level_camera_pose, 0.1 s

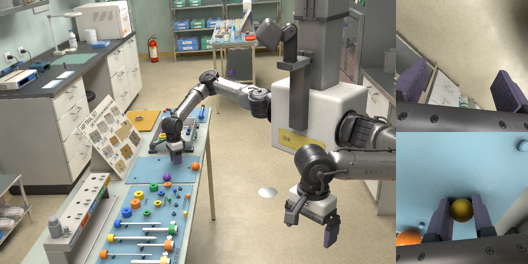R -170 845 1559, 0 100 0, -41 0 91, 30. L 218 600 719, 0 100 0, -63 0 78, 94. Base. Camera 864, -3 42 91, 100 8 0
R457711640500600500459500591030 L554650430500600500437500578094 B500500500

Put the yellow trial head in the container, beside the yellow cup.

R457709640500600500459500591021
